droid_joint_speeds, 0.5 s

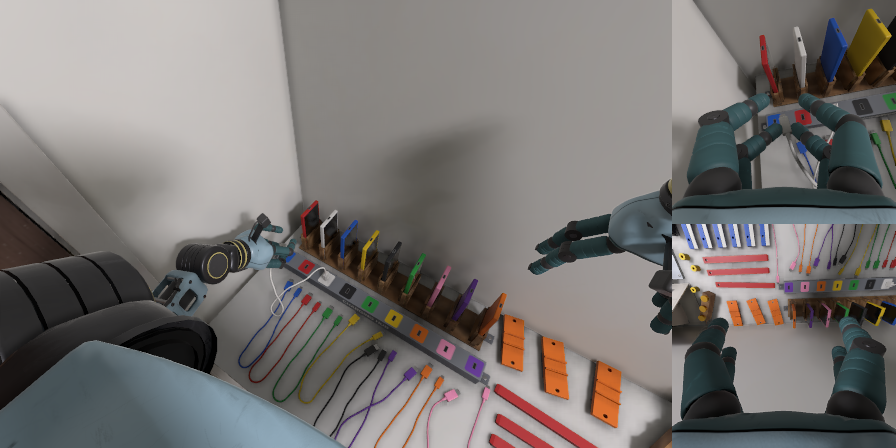R joints 94 36 -80 102 -84 101 157, 453 -110 427, 0 0 -100, 0 100 0, 112, tips 19 -66 131, 19 66 131, -19 66 131, -19 -66 131. L joints -37 14 25 118 44 -38 55, 400 399 166, 79 -1 -61, -12 -98 -15, 29, tips 19 23 131, 19 -23 131, -19 -9 129, -19 15 131. Torso joints 877. Base. Camera 114 44 772, 52 36 -78, 57 -82 0

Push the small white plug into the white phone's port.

[0.00, 0.01, 0.00, 0.01, 0.00, 0.00, 0.00, 0.00, 0.000, 0.000, 0.000, 0.000, 0.000, 0.000, 0.000, 0.000, 0.000, 0.000, 0.000, 0.000, 0.93, 0.60, -0.52, -0.19, -0.22, -1.36, 0.22, 0.74, 0.000, 0.000, 0.000, 0.000, 0.000, 0.000, 0.000, 0.000, 0.000, 0.000, 0.000, 0.000, 0.000, 0.000, 0.000, 0.000]
